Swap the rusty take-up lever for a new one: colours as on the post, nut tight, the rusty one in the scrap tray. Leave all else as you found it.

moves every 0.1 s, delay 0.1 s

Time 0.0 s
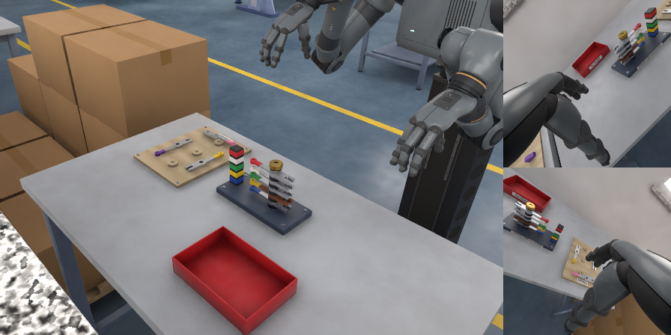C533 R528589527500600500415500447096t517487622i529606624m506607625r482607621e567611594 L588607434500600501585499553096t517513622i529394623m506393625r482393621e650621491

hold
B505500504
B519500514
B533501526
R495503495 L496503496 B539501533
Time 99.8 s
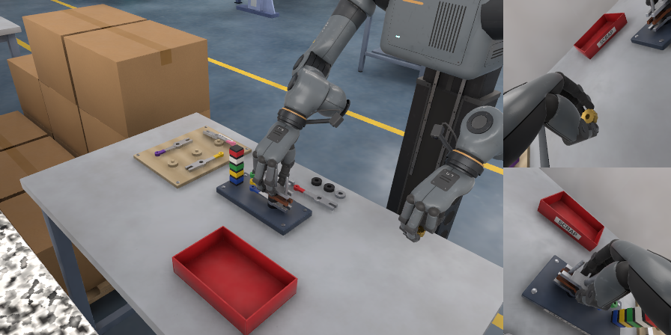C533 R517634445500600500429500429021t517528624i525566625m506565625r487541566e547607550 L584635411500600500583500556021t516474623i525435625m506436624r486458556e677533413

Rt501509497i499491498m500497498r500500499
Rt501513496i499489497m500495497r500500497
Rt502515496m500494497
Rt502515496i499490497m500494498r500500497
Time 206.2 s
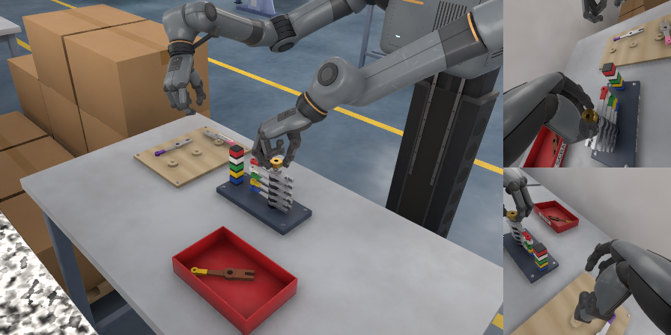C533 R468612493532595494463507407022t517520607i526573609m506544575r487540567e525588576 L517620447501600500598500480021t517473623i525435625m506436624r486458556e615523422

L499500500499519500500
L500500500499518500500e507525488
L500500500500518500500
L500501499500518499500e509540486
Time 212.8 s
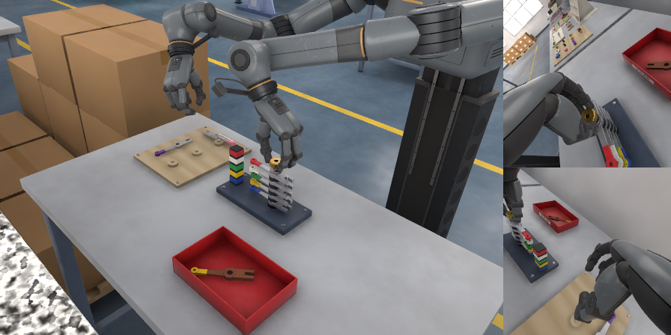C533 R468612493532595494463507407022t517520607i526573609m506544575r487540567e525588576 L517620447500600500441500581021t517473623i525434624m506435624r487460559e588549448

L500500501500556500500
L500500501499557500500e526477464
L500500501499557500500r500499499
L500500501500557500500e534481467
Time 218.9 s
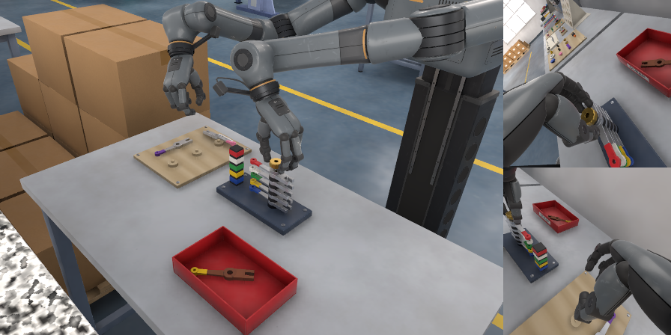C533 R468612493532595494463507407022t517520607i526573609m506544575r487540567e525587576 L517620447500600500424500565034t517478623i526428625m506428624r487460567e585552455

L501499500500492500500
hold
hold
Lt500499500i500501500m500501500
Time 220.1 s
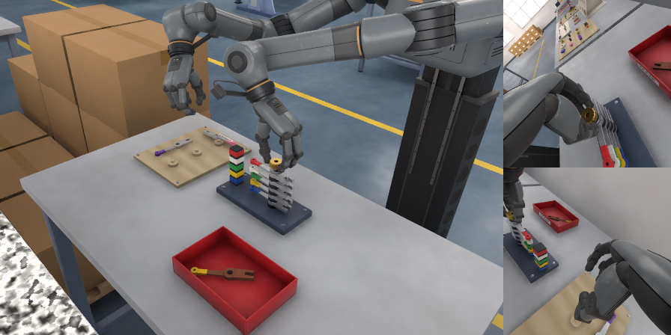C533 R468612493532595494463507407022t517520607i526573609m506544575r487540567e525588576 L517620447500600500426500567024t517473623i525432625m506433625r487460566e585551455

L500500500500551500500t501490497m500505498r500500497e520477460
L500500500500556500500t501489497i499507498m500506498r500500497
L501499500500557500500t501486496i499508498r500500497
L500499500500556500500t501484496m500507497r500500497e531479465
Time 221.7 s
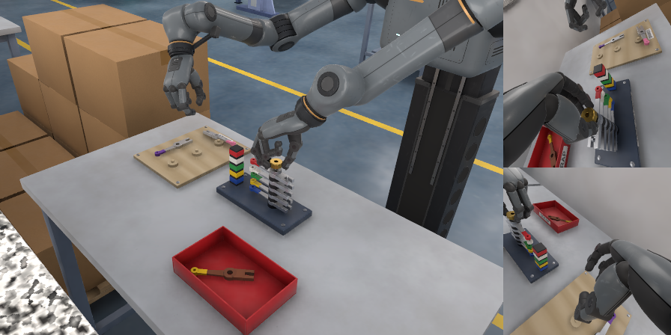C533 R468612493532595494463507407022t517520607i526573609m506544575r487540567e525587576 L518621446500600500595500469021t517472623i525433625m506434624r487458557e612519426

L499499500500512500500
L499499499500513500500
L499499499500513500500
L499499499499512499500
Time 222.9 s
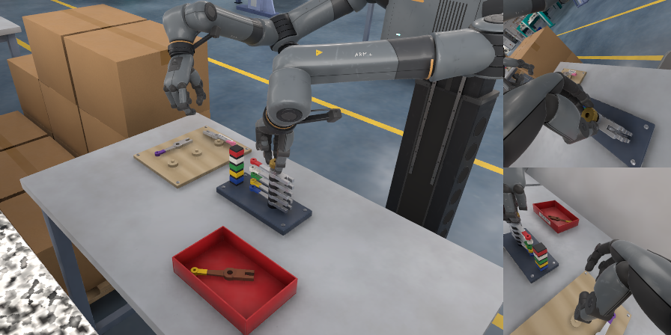C533 R469612493532595494463507407022t517520607i526573609m506544575r487540567e525587576 L517620446499600500510500400021t518471623i525433625m506435624r487458557e604550427

L500500500499521499500
L501500500499508499500
hold
hold
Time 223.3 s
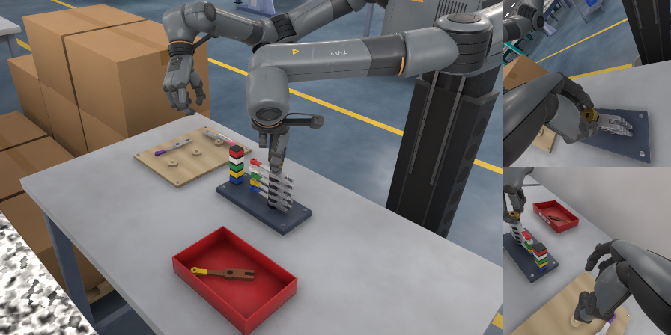C533 R468612493532595494463507407022t517520607i526573609m506544575r487540567e525587576 L517620446499600500484500401021t518471623i525433625m506435624r487458557e594553439

hold
hold
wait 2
L501500499t500485495m500506498r500499499
hold
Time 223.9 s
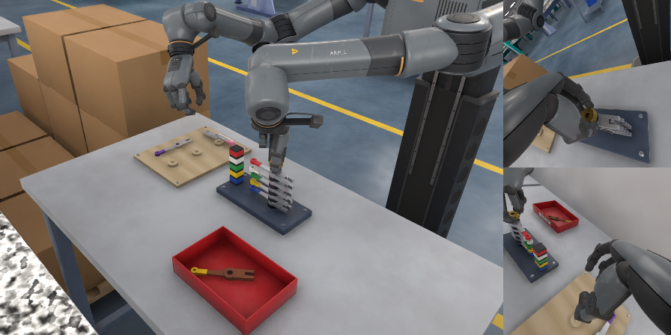C533 R468612493532595494463507407022t517520607i526573609m506544575r487540567e525587576 L517620446500600500484500401021t517471623i525433625m506434624r487458557e593553439

hold
L501500500t501487496i500508498m500506498
L501500500500499500500t500495499i500503499m500502499
Lt501500500i500499500m500499500
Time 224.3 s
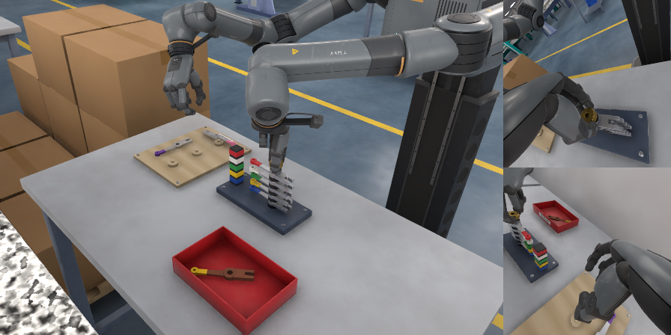C533 R468612493532595494463507407022t517520607i526573609m506544575r487540567e525587576 L517620446500600500484500401021t516472623i525433625m506434624r486457556e594553439

L501500500500497500500t500501500e504496495
L501500500500487500500t500501500i500498500m500498500e513494482
L500500499500475500500t500502500i500497500m500498500
L501500499500460501500t500503500i500496500m500496500
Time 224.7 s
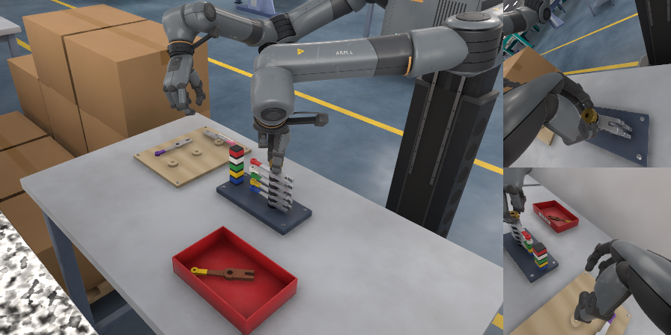C533 R468612493532595494463507407022t517520607i526573609m506544575r487540567e525587576 L517620446501600499504499400027t516474623i526430625m506431624r486457556e599551432

L501499499501450501500i500497500e546482459
L502498500502451501500t500503500r500501503
L501498501501456502500r500501505
L499499502500461502500r500501505e517464492
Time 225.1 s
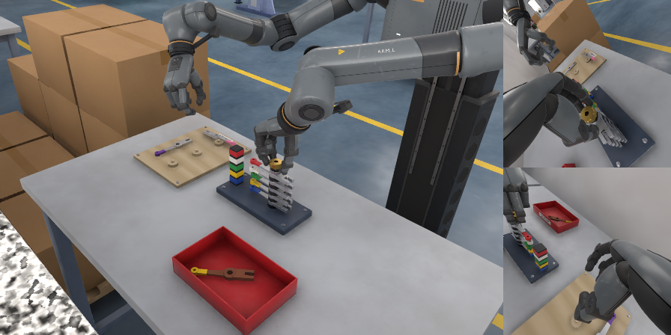C533 R469612493532595494463507407022t517520607i526573609m506544575r487540567e525587576 L518620446501600500562499421033t516477623i526427625m506428624r486457558e613545420

L499499502501471501500r500501503
L500499501501480501500t501501500r500502504
L500499500500483501500r500501504
L499499501500484500500r500501504e490468514
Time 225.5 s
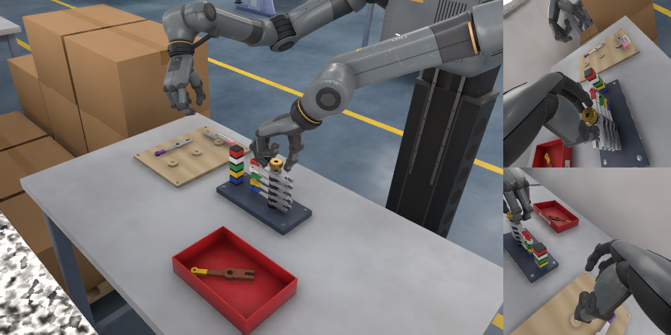C533 R468612493532595494463507407022t517520607i526573609m506544575r487540567e525587576 L518620446500600499589500455034t517478623i526427625m506428624r487460564e616529420

L500499501501484500500e490471515
L501499501501484500500e497486506
L502501502501481499500
L501502500501472500500
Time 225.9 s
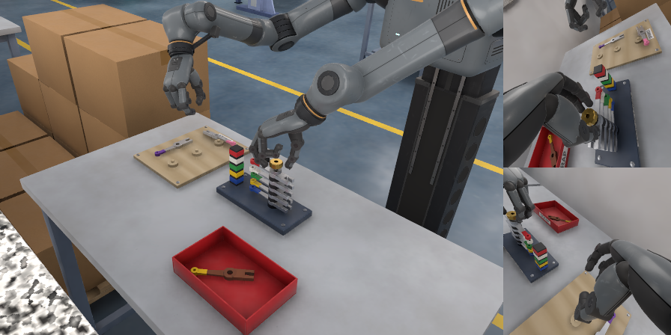C533 R468612494532595494463507407022t517520607i526573609m506544575r487540567e525587576 L518620447501600500597499475034t517479623i526427625m506428624r487460566e614521423

L500501499500465501500e512531485
L499499499500461501500
L498498501500453501500e488516504
L498499502500446500500e476511513
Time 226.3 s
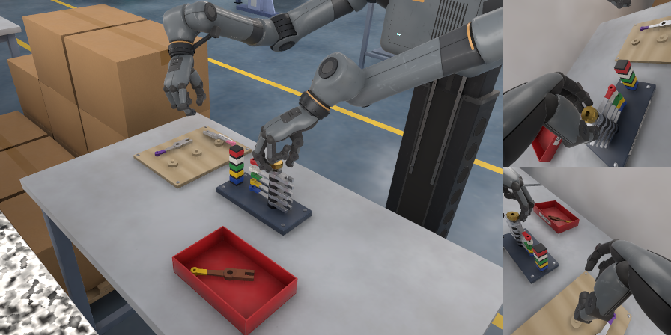C533 R469612493532595494463507407022t517520607i526573609m506544575r487540567e525587576 L518620446500600500593500538034t517479623i526427625m506428624r487460566e616534419

L498500502500443500500
L499500501500443500500e464509526
L500500501500443500500
L499500501500442500500e463516535
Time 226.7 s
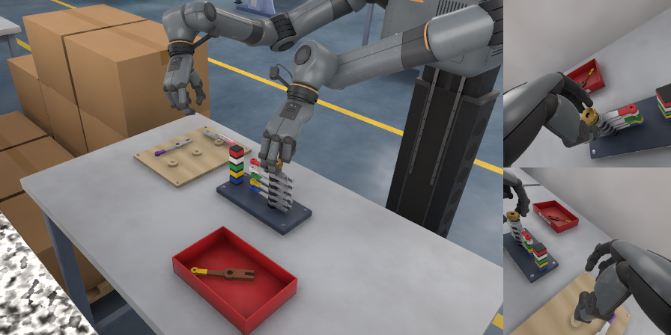C533 R468612493532595494463507407022t517520607i526573609m506544575r487540567e525587576 L518620447499600500543500590034t517479623i526427625m506428624r487460566e606537426

L500501502501442499500
L500500502501442499500
L500501501500443499500e472522543
L500501501500446499500
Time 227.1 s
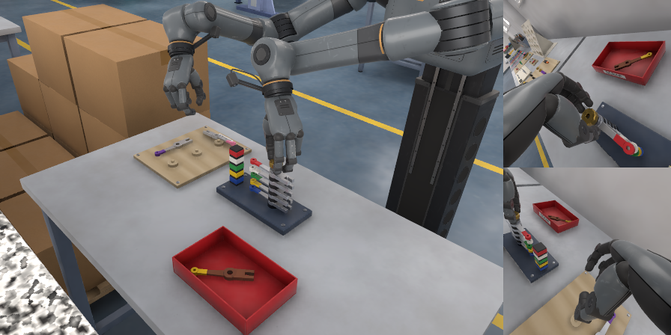C533 R468612493532595494463507407022t517520607i526573609m506544575r487540567e526587576 L517620447500600500450500587034t517479623i526427625m506428624r487460566e589548445

L500499501500457500500
L501500501500471500500
L501500500500486500500
hold
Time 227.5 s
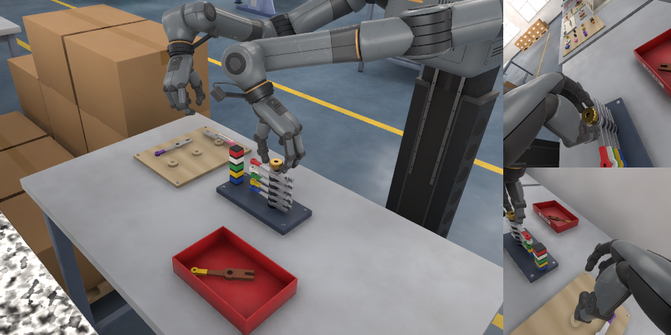C533 R468612493532595494463507407022t517520607i526573609m506544575r487540567e525587576 L517620447500600500417500556034t517479623i526427625m506428624r487460566e584553456

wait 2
L500500500500500500500
Li500501500
L500500500t500496500i500505500m500504500
L499500500500501501500
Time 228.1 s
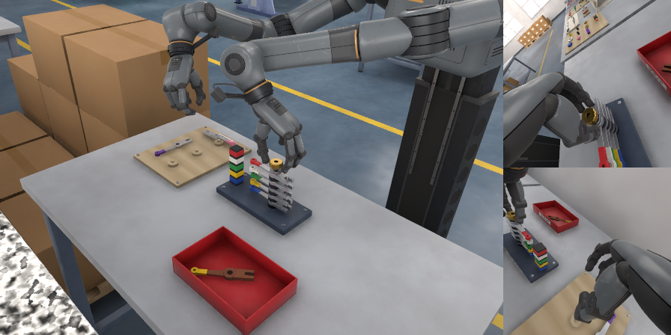C533 R468612493532595494463507407022t517520607i526573609m506544575r487540567e525588576 L517620447500600500416500555034t517478623i526428625m506428624r487460566e584553458

Li499505500m500504501
L500499499500502500500t500497501i500501500m500504501
Lt500497500m500505500
L500500500500502500500t500496500m500506499
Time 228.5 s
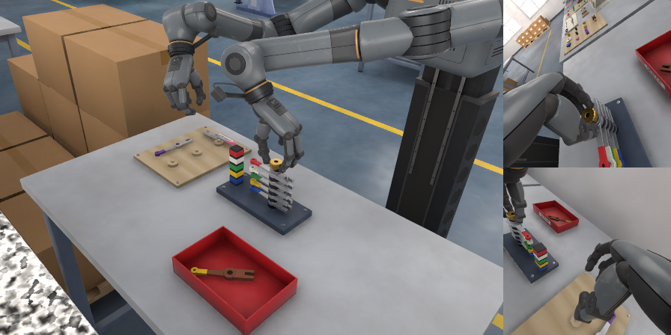C533 R468612493532595494463507407022t517520607i526573609m506544575r487540567e525588576 L517620447500600500417500556026t517475623i525431625m506433625r487460566e584553457

L500500501500510500500t500496499i500504499m500503499
L500500501500521500500t501489497i499508498m500506497r500499498e506489480
L500500500500535500500t501483495i499511497m500509496r500500497
L500499500500548500500t501485495r500500497
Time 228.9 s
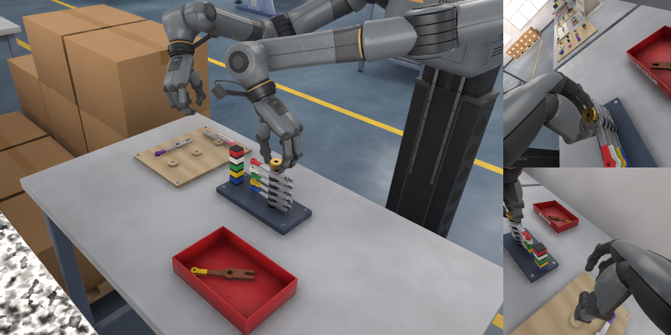C533 R468612493532595494463507407022t517520607i526573609m506544575r487540567e525587576 L517620447500600500427500569022t517472623i525432625m506435625r487460566e586551452

L500499500500555500500t501486496i499509498m500508497r500500497e524477459
L500499500499556500500t501485496i499510498m500509497r500500497
L500499500499556500500i499509498r500500497
L500499500500557500500m500508497r500500497e532481467
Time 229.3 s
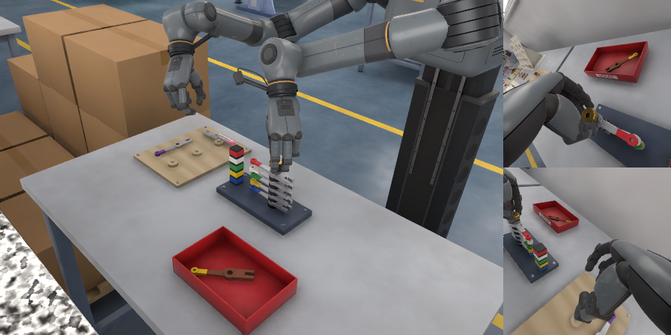C533 R469612493532595494463507407022t517520607i526573609m506544575r487540567e525587576 L517620447500600500496500600021t517472623i525434625m506435625r487460562e595542436

L501499500500557500500t502483495
L501500500500557500500r500499498e535488473
L501500500500557500500
L501499500500556500500e528490484
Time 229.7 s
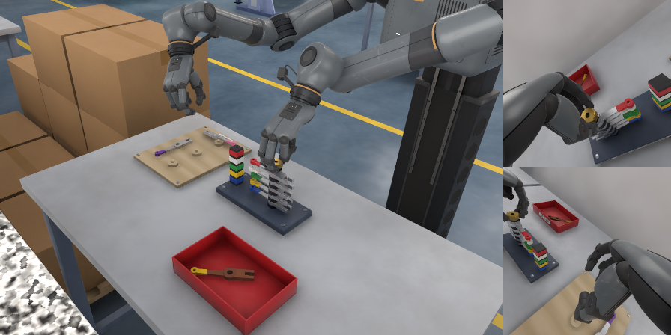C533 R468612493532595494463507407022t517520607i526573609m506544575r487540567e526587576 L518620447500600499573500569021t517472623i525434625m506436625r487459559e610535423

L501499500501550500500t502484495r500499498
L500499500501541500500
L500499502501536500500e493474510
L500499502501531500500e481461523
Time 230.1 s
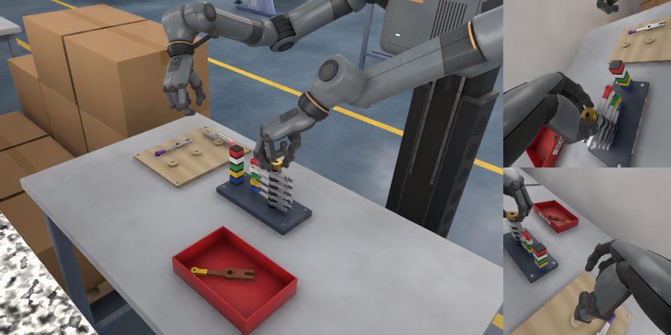C533 R468612493532595494463507407022t517520607i526573609m506544575r487540567e525587576 L518621447500600500600500495021t517471623i525433625m506435625r487458556e617527420

L499498500500521501500
L499497500499514501500
L499498501499512500500
L499499501500512500500
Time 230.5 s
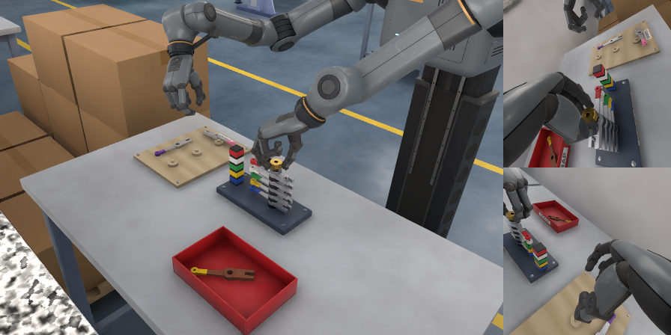C533 R468612493532595494463507407022t517520607i526573609m506544575r487540567e525587576 L518621446500600500594500467021t518472623i525433625m506435625r486458556e612519426

L500498500500512500500
L500498500499513500500
L500499500499513499500t500490498i500507498m500506498r500499500
L500499500500512499500m500505498
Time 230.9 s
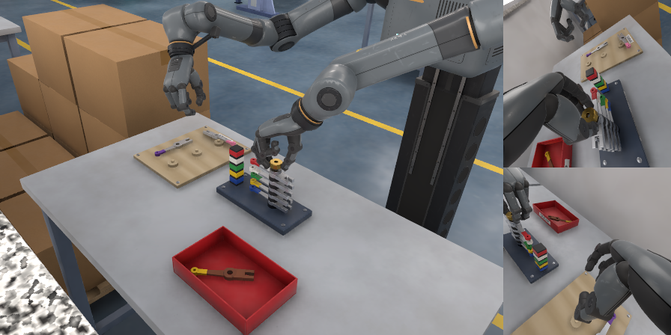C533 R468612493532595494463507407022t517520607i526573609m506544575r487540567e525587576 L518621447499600500586500450021t518472623i525433625m506436625r486458556e616530420

L501499499500518500500e498520498
L501500499499531500500i500506498
L500500499499541500500t500488497i499507498m500506497
L500500499499548499500t500486496i499509498m500507497
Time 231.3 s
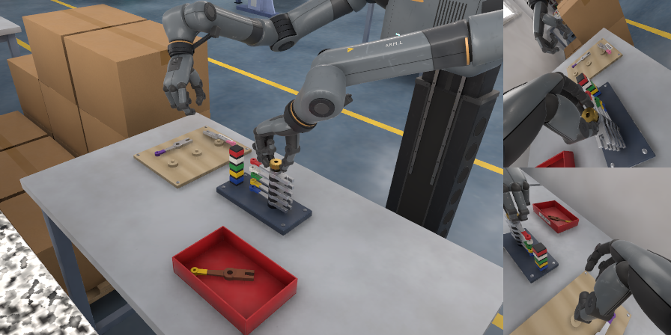C533 R468612493532595494463507407022t517520607i526573609m506544575r487540567e525587576 L517620447500600500567500426022t517472623i525433625m506435625r486457556e615540419

L500500499499552499500t500484495i499510497m500508496
L500500500500547499500
L500500500499536500500
L501500500499521500500
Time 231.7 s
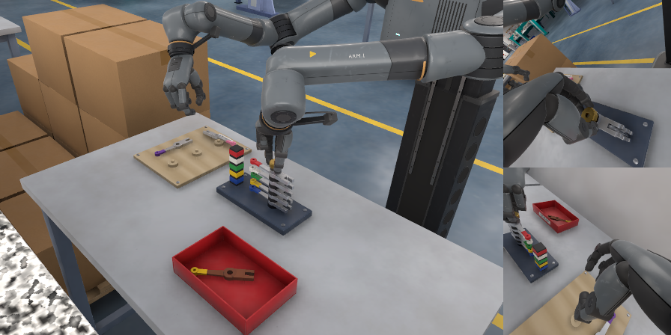C533 R468612493532595494463507407022t517520607i526573609m506544575r487540567e525587576 L517620447500600501503501400021t517472623i525433624m506435624r486457556e599552432

hold
Lt501486496i499508498m500507497
Lt502485496m500508497
Lt502487496m500507497
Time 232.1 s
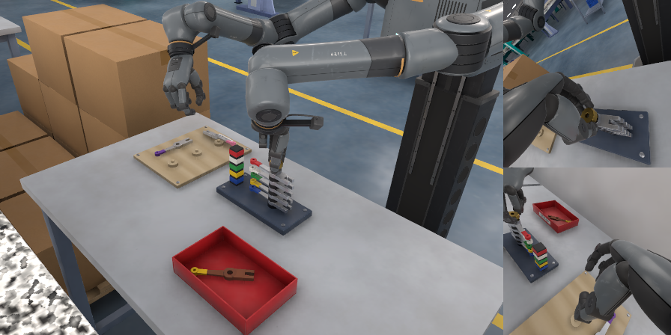C533 R468612493532595494463507407022t517520607i526573609m506544575r487540567e525587576 L517620447500600501484501401021t516472623i525434624m506435624r486457556e594553439

Lt501494499i500503499m500503499
L501499500499499500500t500501500i500499500m500499500
Lt500501500m500499500
L501500499500498500500t500501500i500498500m500498500
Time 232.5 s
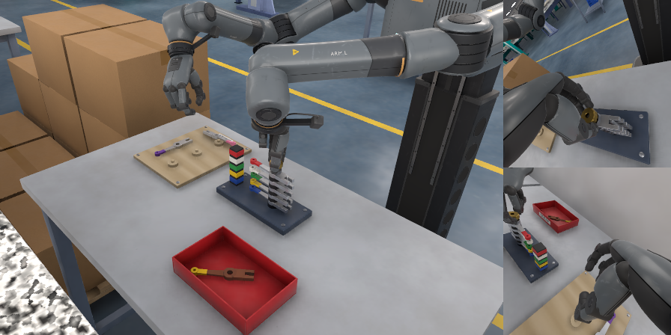C533 R468612493532595494463507407022t517520607i526573609m506544575r487540567e525587576 L517620447500600500485500401024t516474623i525432624m506434624r486457556e594553439

L500500499500489500500t500502500i500498500m500498500e511496486
L500500500500478500500t500503500i500496500m500497500
L501499499500463501500t500503500e536490460
L501500499501451501500i500499500m500497500r500501502
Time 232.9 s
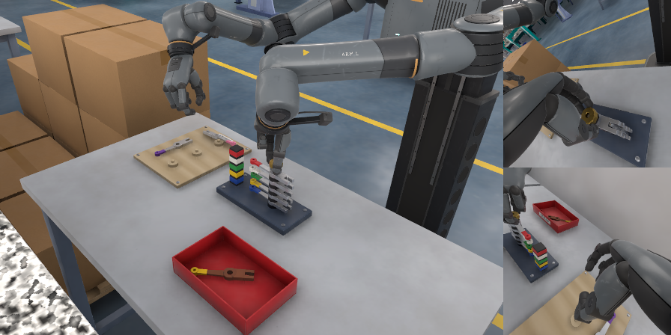C533 R468612493532595494463507407022t517520607i526573609m506544575r487540567e525587576 L517620447500600499508499400030t516476623i526429624m506431625r486457556e599552432

L502499500502449501500t501502500r500501505e541476466
L502499501501453501500r500501505
L500498501501459501500m500499500r500501505
L499499502501468501500r500501504
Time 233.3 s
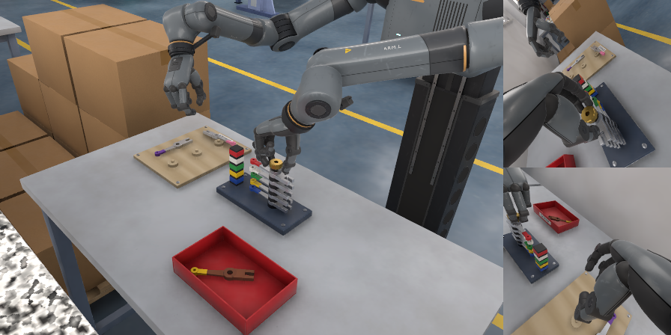C533 R469612493532595494463507407022t517520607i526573609m506544575r487540567e525587576 L518620446501600499577499436033t517478623i526428624m506428625r487458562e617539418

L499499502501476501500e498466506
L500499501501480501500r500501502
L500499500500480501500i500499500r500501502e495472510
L501500501500480500500
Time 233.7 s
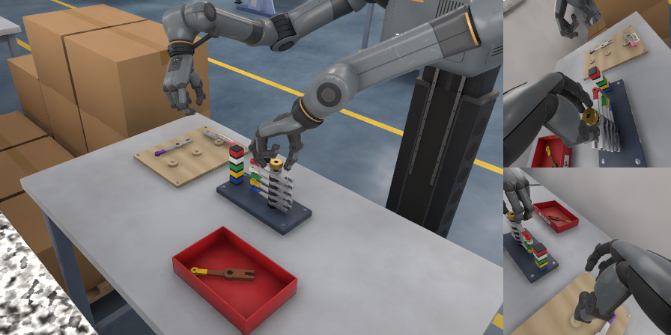C533 R468612493532595494463507407022t517520607i526573609m506544575r487540567e525587576 L518620446500600499594500465033t517478623i526428624m506428625r487460565e615525421

L502501503501477499500
L501501501501471500500r500500501
L500500498501465501500
L499499499500460501500e497520498
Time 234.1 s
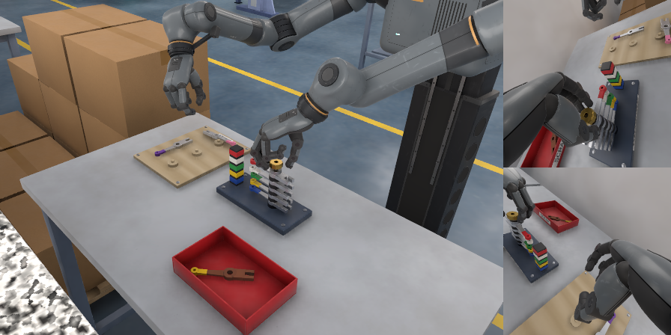C533 R468612493532595494463507407022t517520607i526573609m506544575r487540567e525587576 L518621447501600500600499499034t517478623i526428624m506428625r487460566e618529419

L498499501500452500500
L498499503500446500500e474511514
L498500502500443500500
L499501500500442500500e463511527
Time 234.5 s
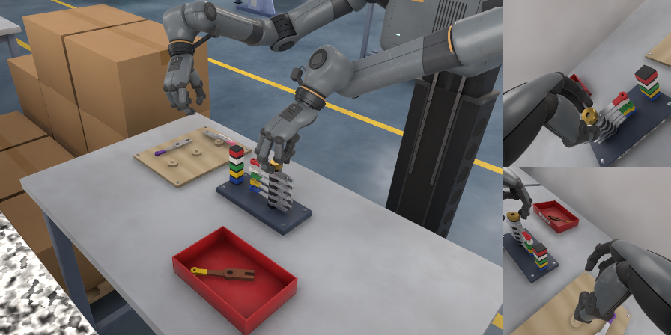C533 R468612493532595494463507407022t517520607i526573609m506544575r487540567e525587576 L517620447500600500568500574034t517478623i526428624m506428625r487460567e609537423

L500501500500442500500
L499500501500443500500e464515535
L499500502500443499500
L500500502500443499500
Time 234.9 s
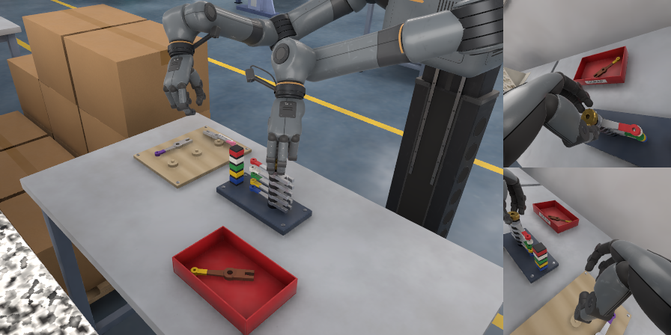C533 R468612493532595494463507407022t517520607i526573609m506544575r487540567e525587576 L517620447499600500499500600034t517478623i526428624m506428625r487460567e598542432

L500501502501442500500e473520543
L500500501501447500500
L501499501501459500500
L501501501500473499500
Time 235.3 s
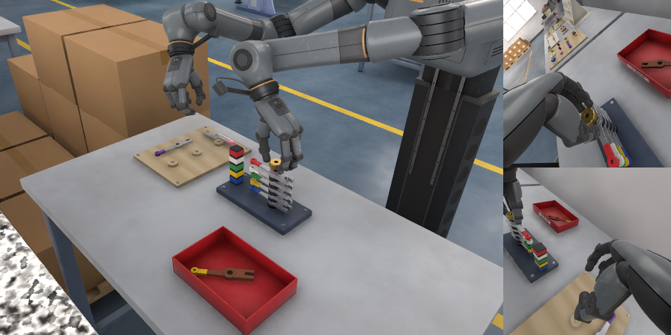C533 R468612493532595494463507407022t517520607i526573609m506544575r487540567e525587576 L517620447499600500427499568034t517478623i526428624m506428625r487460567e587551450

L501500500500487500500
L501500500500496500500
hold
hold
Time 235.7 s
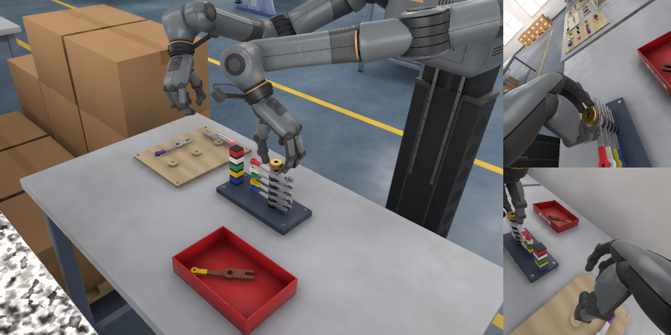C533 R468612493532595494463507407022t517520607i526573609m506544575r487540567e525587576 L517620447500600500416500554034t517478623i526428624m506428625r487460567e584554458

L499499499500501500500t500497500i500504500m500504500
L499499500500502500500t500496500m500505500
L499499500500502501500i500504500m500505500
L500500500500502501500t500497500i500504500m500505500
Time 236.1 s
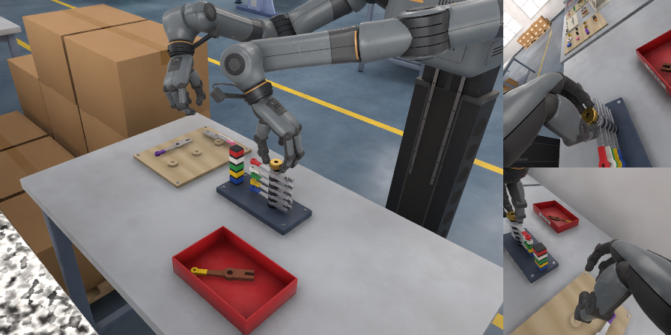C533 R468612493532595494463507407022t517520607i526573609m506544575r487540567e525587576 L517620447500600500417500556027t517475623i526431625m506432625r487460567e584553457

L500500500500502500500t500497500i500499500m500502500
L500500500500504500500t500497500i500499500m500499500
L500500500499513500500i500502499m500502499
L500500500499524500500t501492498i499507499m500507498r500500498
